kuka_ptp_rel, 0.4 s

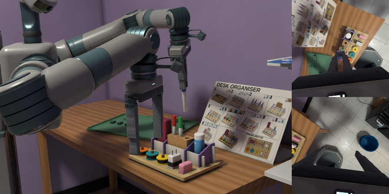R joints 88 93 -67 132 -76 105 -100, 349 -481 971, 0 0 -100, -63 -78 0, 128. L joints 111 2 -94 83 102 -100 47, 592 -61 1035, 13 20 -97, -54 -81 -23, 15. Torso joints 610. Base. Camera 158 -1353 1269, 21 96 -20, 97 -22 -4

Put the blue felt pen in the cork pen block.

R: PTP_REL {A1 0.05, A2 0.03, A3 0.05, A4 -0.01, A5 0.06, A6 0.06, A7 -0.02}
L: PTP_REL {A1 -4.55, A2 -1.55, A3 -3.75, A4 1.89, A5 -3.88, A6 4.59, A7 3.22}
L: GRIP(7.4)
